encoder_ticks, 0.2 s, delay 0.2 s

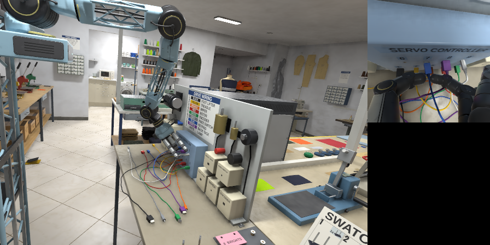R joints 12 82 25 108 30 -56 51, 713 58 123, 59 -19 -78, -14 -98 13, 8, tips 0 -18 159, 30 125 157, 0 13 161, -30 122 160. Torso joints 950. Base. Camera 230 -982 565, 43 87 -24, 90 -41 11
2183,2983,2330,3276,2393,1412,2623,8,0,-18,159,30,125,157,0,13,161,-30,122,160,950,0,0,2048

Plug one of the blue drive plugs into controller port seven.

2182,2980,2330,3263,2400,1426,2614,0,0,-1,148,30,118,163,0,-13,143,-30,118,163,950,0,0,2048
